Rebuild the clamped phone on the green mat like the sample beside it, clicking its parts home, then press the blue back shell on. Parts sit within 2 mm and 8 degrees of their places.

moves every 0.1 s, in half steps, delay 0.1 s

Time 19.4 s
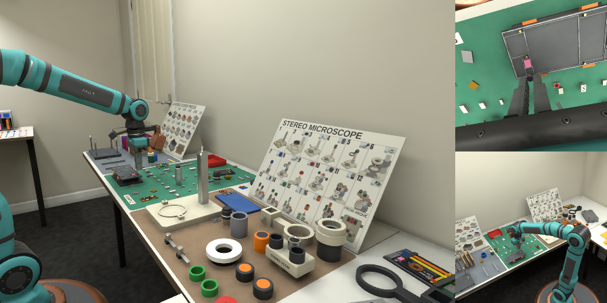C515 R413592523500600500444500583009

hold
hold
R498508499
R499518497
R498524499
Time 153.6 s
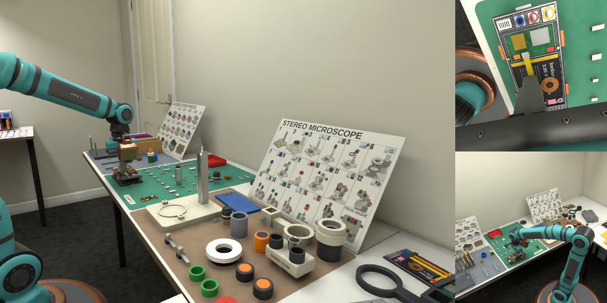C515 R398596526499600500583501556000

R609474539500520500506
R644488545500526500500
R670498540500532500506
R682504527499534497507
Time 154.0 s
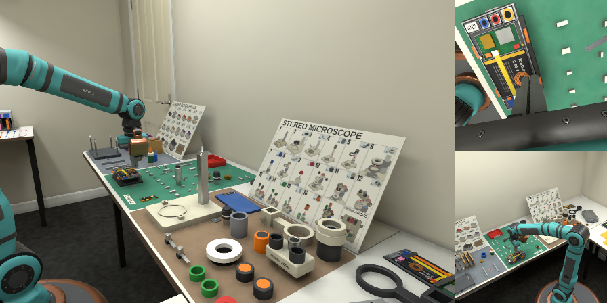C515 R411592530499600500587501549002

R687506507499538497500
R687508490499538497504
R681508472501540498500
R670510460501538498503
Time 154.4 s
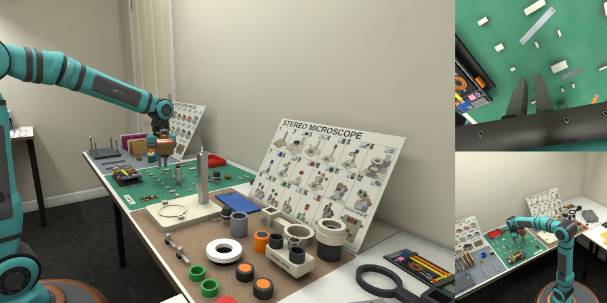C515 R438593533499600500595501532012

R643508455501534498500
R617508455498528498500
R586506462498520498500
R561504468498516498500
